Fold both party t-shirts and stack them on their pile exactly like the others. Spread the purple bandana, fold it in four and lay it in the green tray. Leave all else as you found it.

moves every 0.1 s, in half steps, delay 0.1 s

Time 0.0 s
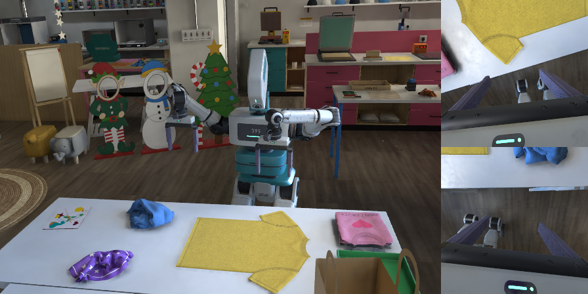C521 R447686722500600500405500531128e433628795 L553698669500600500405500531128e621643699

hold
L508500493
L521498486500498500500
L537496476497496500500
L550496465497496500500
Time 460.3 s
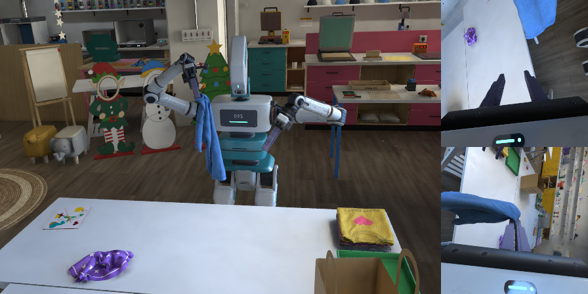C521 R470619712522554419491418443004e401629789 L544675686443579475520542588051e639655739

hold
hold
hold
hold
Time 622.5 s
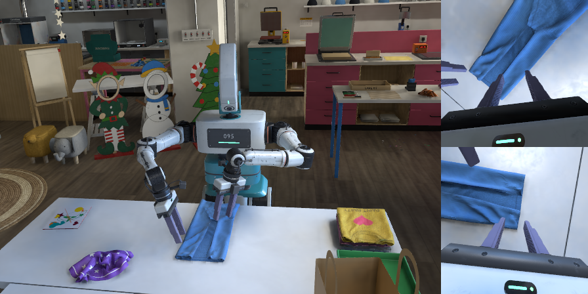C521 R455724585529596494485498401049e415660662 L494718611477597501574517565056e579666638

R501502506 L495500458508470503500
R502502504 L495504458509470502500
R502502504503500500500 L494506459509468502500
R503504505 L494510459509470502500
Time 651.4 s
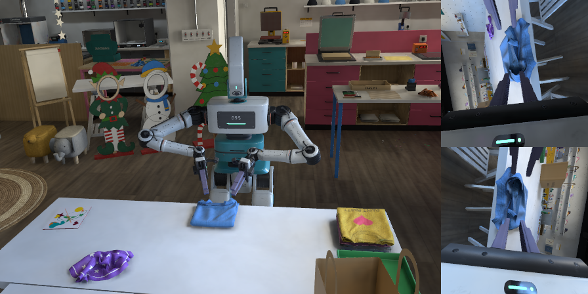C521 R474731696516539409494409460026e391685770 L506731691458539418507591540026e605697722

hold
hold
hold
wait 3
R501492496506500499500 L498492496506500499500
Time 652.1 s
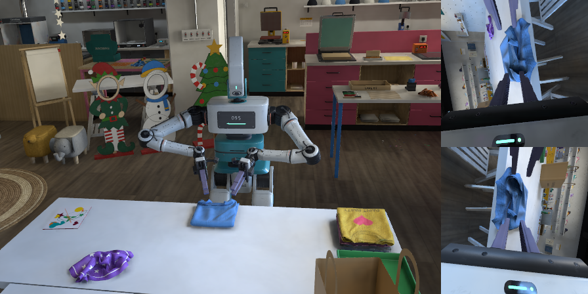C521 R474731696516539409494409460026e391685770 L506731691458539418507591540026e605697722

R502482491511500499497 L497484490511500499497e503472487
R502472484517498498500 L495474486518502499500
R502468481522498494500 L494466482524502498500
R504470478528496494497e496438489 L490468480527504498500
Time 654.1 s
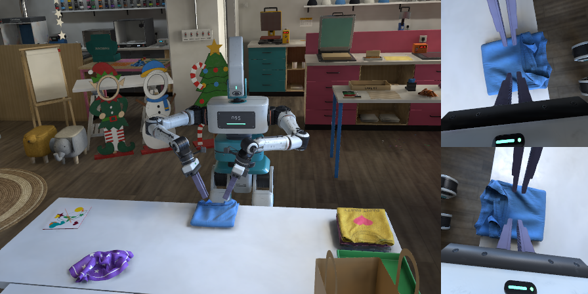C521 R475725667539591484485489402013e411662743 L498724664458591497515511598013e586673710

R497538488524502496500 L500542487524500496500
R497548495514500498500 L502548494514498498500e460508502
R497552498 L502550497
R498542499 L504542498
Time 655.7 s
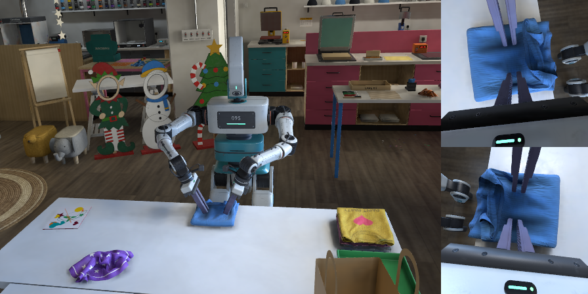C521 R475741666541591500484507401020e421670736 L498741663461591512515494599020e574679710

R502500514500500500540 L503500512500500500540
R500500513 L503500512
R502500514500500500531 L502502514500500500514
R502500514 L502502514
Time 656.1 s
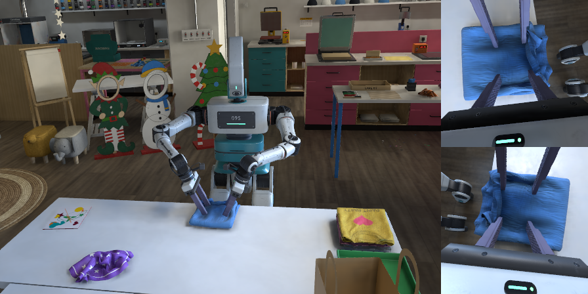C521 R475741669541591500484507401074e418670738 L498741666461591512515494599080e578680710

R503500512500500500513 L502502514503500500512
R502500514 L503502515
R502500514502500501513 L503500515500500500513
R503500515 L502502514
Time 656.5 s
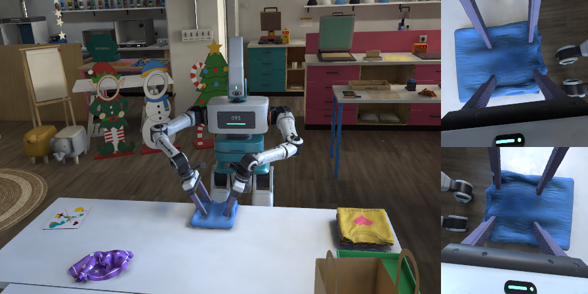C521 R476741673541591499484506401106e415669740 L499740669461591512515494599106e581681711

R502498514501500498513 L502502514503500500513
R502500514 L503500515
R503500512 L502500514
R503500515 L502502514
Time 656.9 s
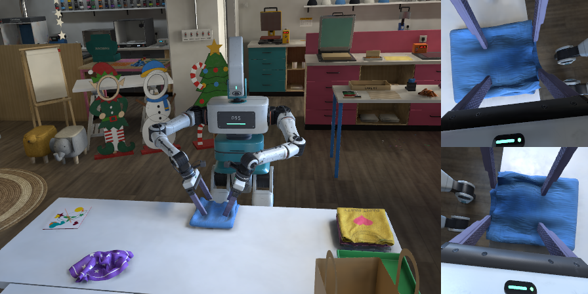C521 R476740676541591500484507401123e413669741 L499740672461591512515494599123e584681711

R502500514 L502500514
R501500508 L503500510
Re500492500
hold
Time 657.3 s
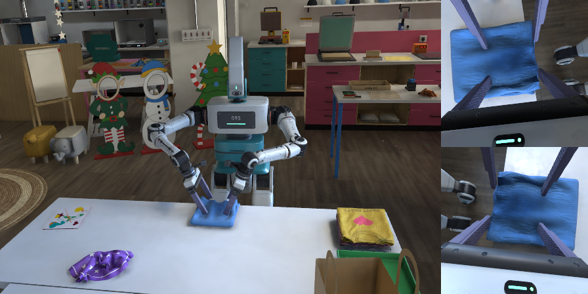C521 R477740678541591500484507401123e411669742 L500740674461591512515493599122e586682711

hold
hold
hold
R500504500 L499504502
R500506503 L499508504
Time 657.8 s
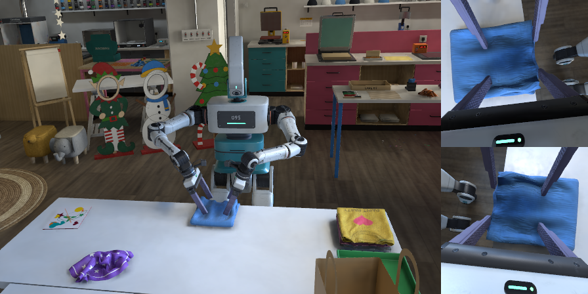C521 R477740678542591500484507401123e411668742 L500740674461591512515493599122e586681711

R501506506 L501508506
R501504508 L501506508
R501504508 L501506511
R500502510 L501506511
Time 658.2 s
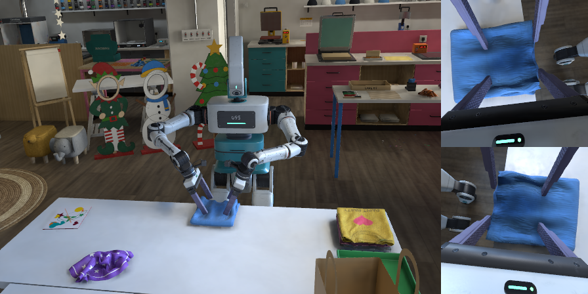C521 R477741679542591499484506401123e411668743 L499740675460591512515494599123e587682712

R500502510 L503506510
R501502508 L504506511
R501502508 L504506511
R501502508 L501506511
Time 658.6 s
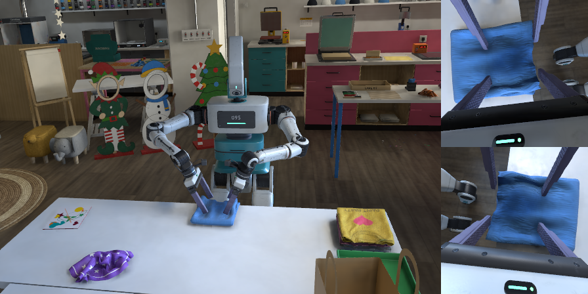C521 R477741681542591499484506401123e409668744 L500741677460591511515494599123e588682712

R501502508 L501506511
R501502508 L503506510
R501502506 L502506507
hold
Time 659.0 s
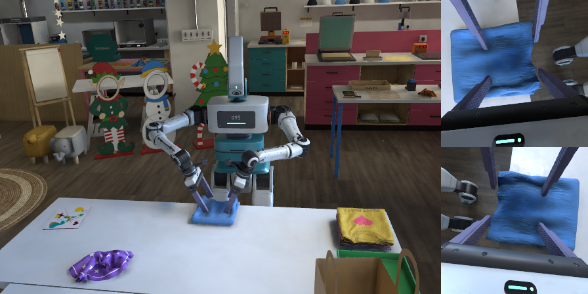C521 R477741682541591499484506401123e408668745 L500741679460591511515494599123e589682712

hold
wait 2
R500490503499500502500 L502492504501500498500
R502476504496500502500 L502478507498500499500e510482497
R501460506494500501500 L502462507494500501500
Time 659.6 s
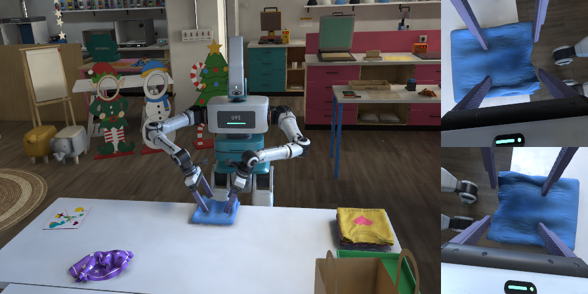C521 R477740683541591499484506401123e408667745 L500740679461591511515494599122e590682712

R501450508489500501493e482468516 L501452508489500501493
R500458510481500505500 L503458510480500502500
R497474513474500507485 L507472513473500502485
R494482518471500508500 L509482517470500499500
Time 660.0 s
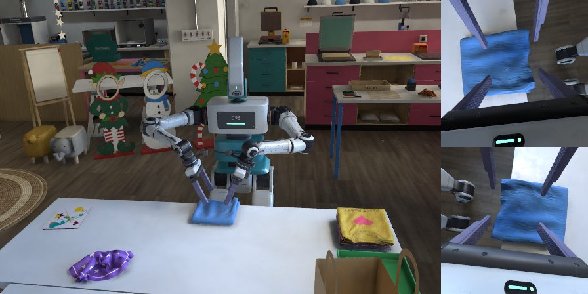C521 R477731685539592490484496401123e404662749 L501731681460591502515504599120e595677712

R493484522469500507478 L508484519470498499493
R493488525471500508500 L510486520469498501500
R494490523470502509471 L511490521469500501493
R494492523470502509500 L511492521470500499500
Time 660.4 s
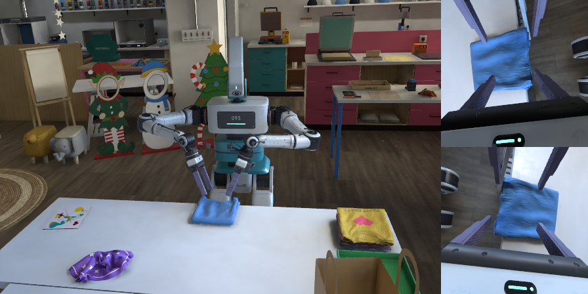C521 R476727689533589469485472405108e396659758 L503727685459589480514528595100e603675714

R494492523471500508494 L510494520470500499494
R493496522471500508500 L510496520469500501500
R497502520469502507496 L510502520469498501496e513506505
R500508520469502507500 L507508521469498501500
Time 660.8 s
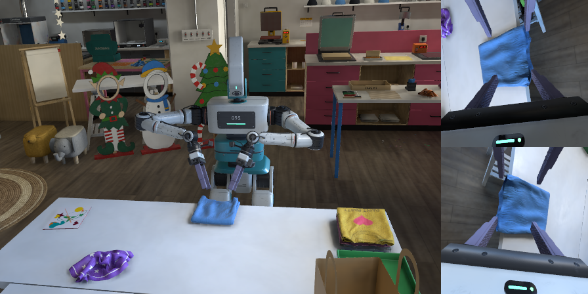C521 R475726695527581448487450414087e391660765 L505726690459581459513550586087e608676716

R498514522469500507495 L505514519468498503495
R498522522469500507500 L505522519469500504500
R501526518468502505496e499548504 L504526521469500504496
R502528514468502505500 L504528518468498503500
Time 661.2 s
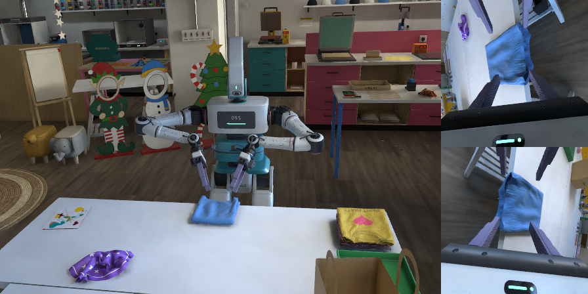C521 R475729700522568431489431428078e389668768 L507729695457568440511569571078e608682717

R501530511467500507496 L502528514468498503496
R499528512467500507500 L501528511469498504500
R498526509468502505500 L502528507469498504500
R499526504468502505500 L502528504468500503500
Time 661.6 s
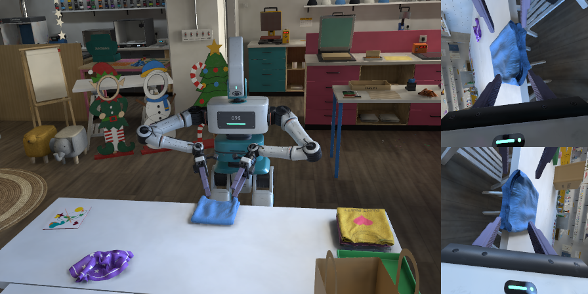C521 R475736703519550416492415447070e391681769 L507736698457551425508585553070e606694720

R500526503468500505500 L502528501468500503500e488538516
R502526501471500505500 L500526500471500505500e487532513
R500524500475500503500 L500524500473500505500
R500520500480498502500 L501520498480500502500
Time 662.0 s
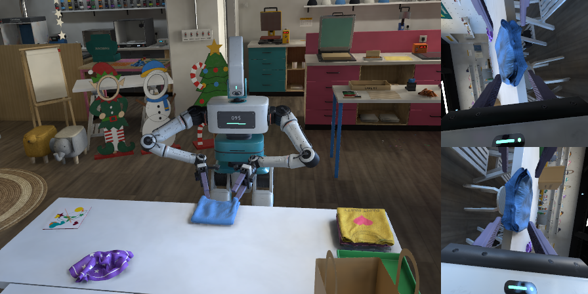C521 R475742704516530406495405469070e394693770 L508742699456530416505595531070e603703724

R500514500485498503500 L500514500486500502500
L500508500
hold
L500500500
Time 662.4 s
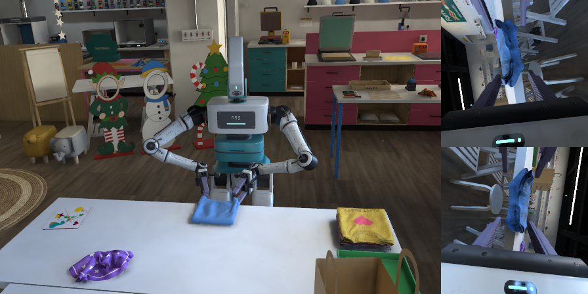C521 R475745704516520403497402480070e396698771 L508745699455520413503598520070e601708726

hold
R500500497500500500507 L500500497500500500507
R497504490 L497502490
R496506482e503494490 L495504481
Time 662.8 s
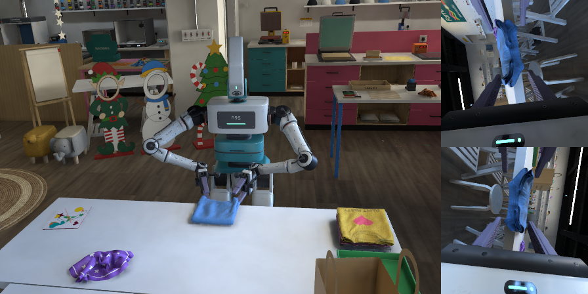C521 R475745704516520403497402480070e396698771 L508745699456520413503598520072e601708726

R495504473e504492485 L495504473
R495500468e503492490 L496502469
R495498468e502492491 L496500469
R495498473500500500485e502492491 L497498472500500500485
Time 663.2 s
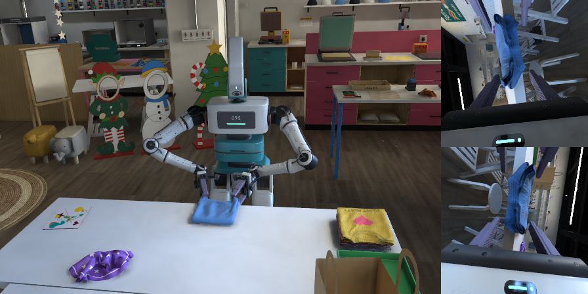C521 R473746697516520403497402480077e397697768 L506746692456520413503598520077e601706725

R498494483 L496492482
R501486493500500500469 L499486494500500500469
R500482500 L500484500
R500482500500500500469 L500482500500500500490
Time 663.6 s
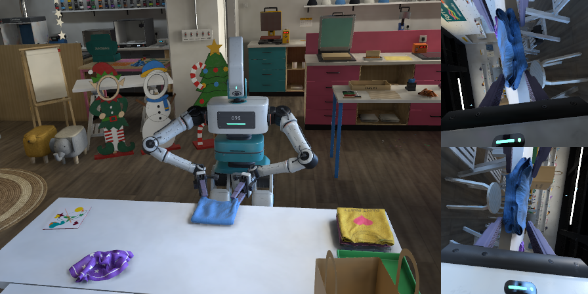C521 R473744694517520403497402480055e397695767 L506744689456520413503598520046e602704724

R498482499 L498482499500500500490
R498484499500500500492 L500484497500500500490
R498488496 L501486496500500500490e501486493
R501490493 L499490494
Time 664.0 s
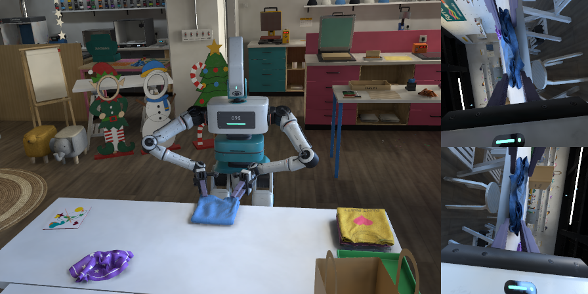C521 R473740694516520403497402480027e395693768 L506740689456520413503598520027e602702723

R500494490 L497494490
R499498489500500500495 L497496488500500500495
R499498489 L499500489
R499500492500500500490 L499502492500500500490
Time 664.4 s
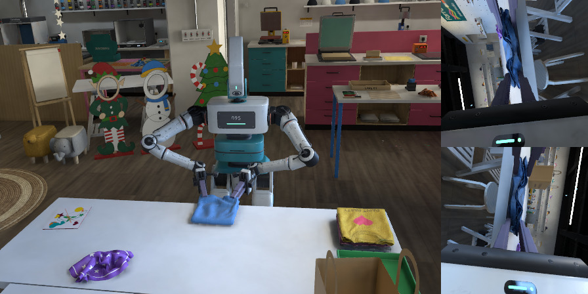C521 R473739692516520403497402480022e395692768 L505739687455520413503598520022e602700722

R499504494500500500490 L499504494500500500490
R500504497500500500494 L500504497500500500494
R500502500500500500494 L500504500500500500494
hold
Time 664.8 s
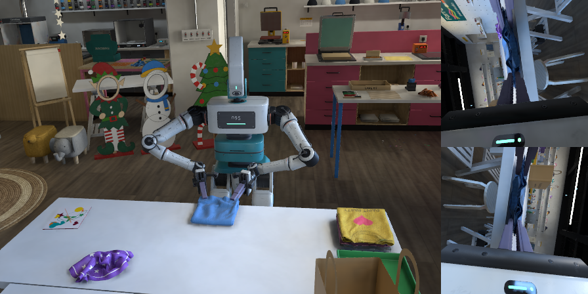C521 R472740691516520403497402480009e395692767 L505740686456520413503598520007e602700722

hold
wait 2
R500492497503500500500 L500490497503500500500
R499480494507500498500 L499478494506500499500
R497468490511500499500 L500468490511500499500
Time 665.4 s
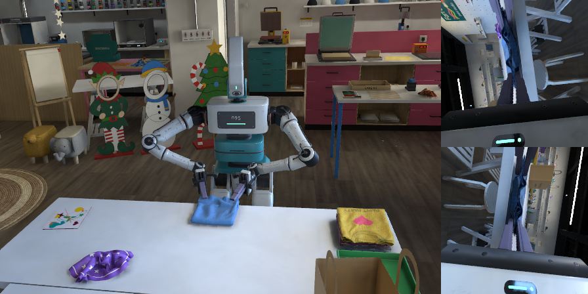C521 R472739691516520403497402479009e395691767 L505739686456521413504598521007e603700722

R495460486514500498500e488456496 L498460486514500498500
R498452480517500498500 L496452482516500500500
R497450478517500498500 L497448478517500498500e509444482
R496450476518500496500 L497450475518500496500
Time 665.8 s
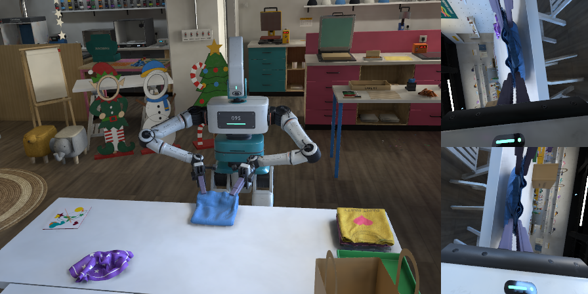C521 R472730688517530406495405469009e392683767 L505730683456530415504595531007e605693719

R495452473520500498500 L495452471518500496500
R496452469520500498500 L496454469520500498500
R496454466520500498500 L496454466520500498500
R495456468520502498500 L496454466520500498500
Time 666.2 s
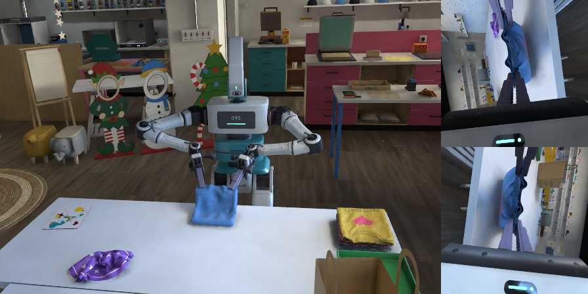C521 R471719681518542411493410456009e391671766 L504719676457542421507590544007e606680716

R495456468520502498500 L496454469520500498500
R495454468520500498500e509440492 L496454469520500498500
R496454469521500496500 L496454469520500498500
R496456469521500496500 L496454469521500496500
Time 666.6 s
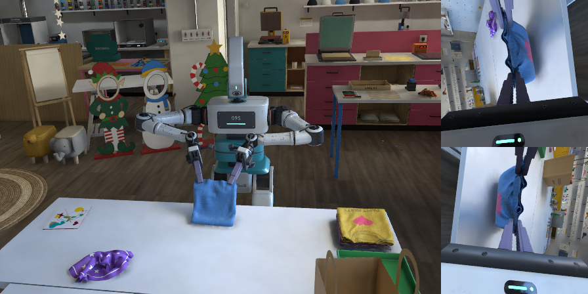C521 R470709674518554418492418444009e392658764 L503709669458555428509582557007e607668715

R496456469521500496500 L497456468521500496500
R499454472521500496500 L498452470520500498500
R503450477521500496500 L501450476520500498500e486456499
R505446487521500499500 L505448487521500496500
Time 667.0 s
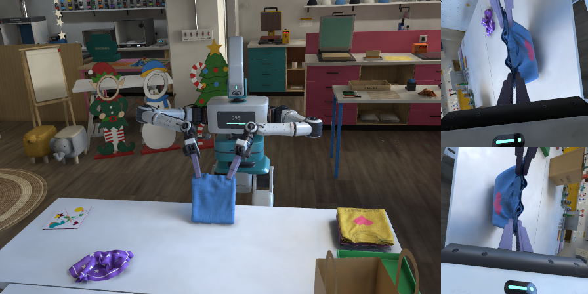C521 R469699667520566428489428431009e396648761 L502698662459566437511572569007e604659714

R507444495521500499500 L508444496521500496500
R510442500518502496500 L509442502520500498500
R512444504518502496500 L510442503517500498500
R512444507518500496500e527466488 L513442505517500498500
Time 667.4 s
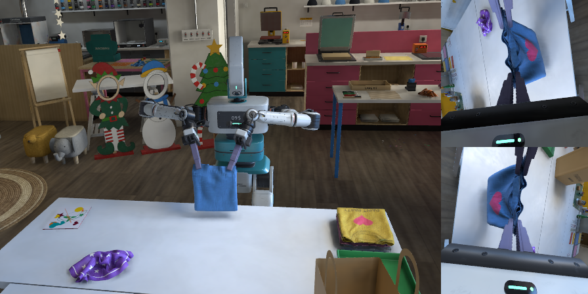C521 R471686665521576438488439421009e401640758 L504686660461576448513560579007e601650714

R514442508517500498500 L514444508517500498500
R518444516514500498500 L516446515514498498500
R521450524511500499500 L520450523511498499500
R522460530508500499500 L522458530510500497500
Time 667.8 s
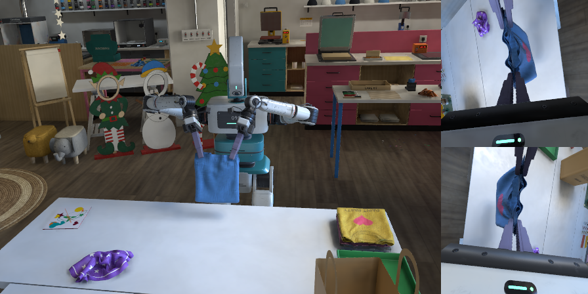C521 R474673667523583449487450414009e407633755 L507674662462582458513550586007e599644715

R521470532507500498500 L524468531507500498500
R517478526506500499500 L517478526506500499500
R514486521 L512488520e511488509
R507494511503500500500 L507494511
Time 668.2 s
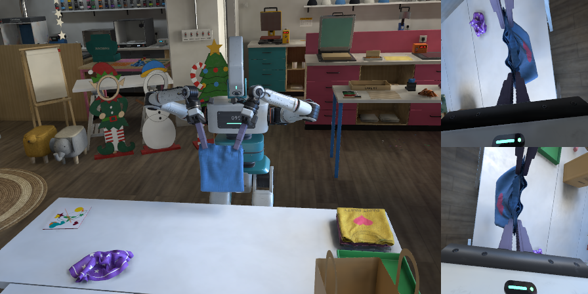C521 R478666674524585453486455412009e410629755 L511666669463585463514545588007e601640717

hold
L500500500
hold
hold
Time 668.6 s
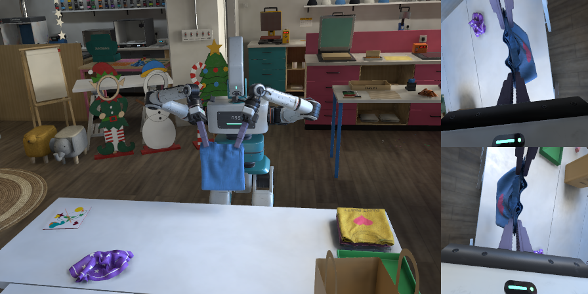C521 R479665675524585454486456411009e410629755 L512665670463585463514544589007e602639718

hold
hold
hold
hold
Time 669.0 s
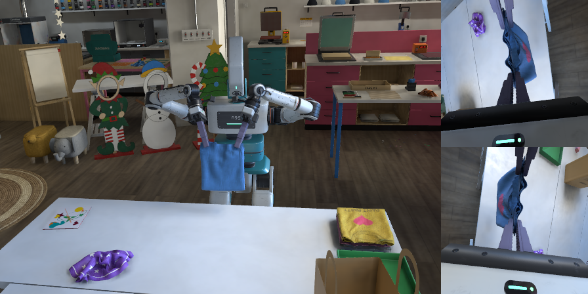C521 R479665675524585454486456411009e410629755 L512665670463585463514544589007e602639718

hold
B500500501
B500500505
B501500512
B501500521
L503500500 B502500529
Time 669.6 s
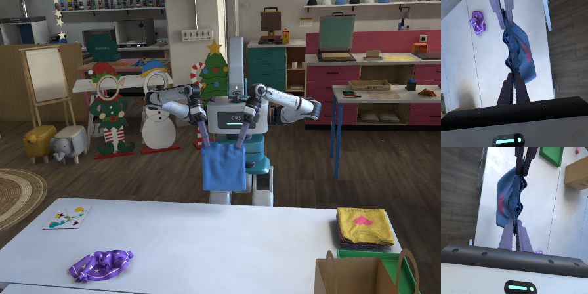C521 R482665674525585454488456411009e411629753 L515665670464585462512544589007e603639719

B502500536
B502500542
R503500500 B502500549
B503500555
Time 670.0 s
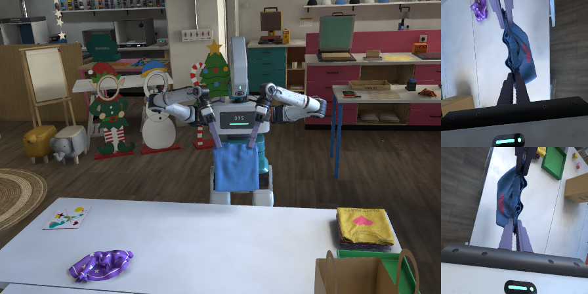C521 R496665670530585457497456410009e417629741 L530665669468585459503544590007e612639728

L503500500 B504500561
B504500566
B504501570
B504501574
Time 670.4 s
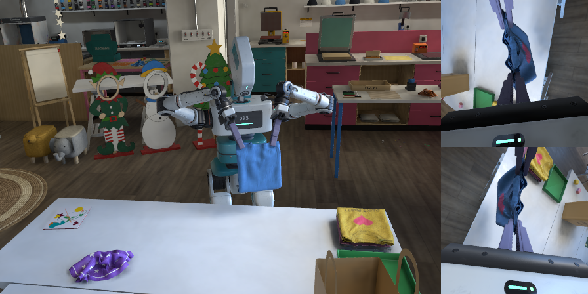C521 R522665667537586464514456411009e432629722 L555665672476585453486544588007e626639745

B504500577
B504500579
B504500581
L502500501502498501500 B504500581
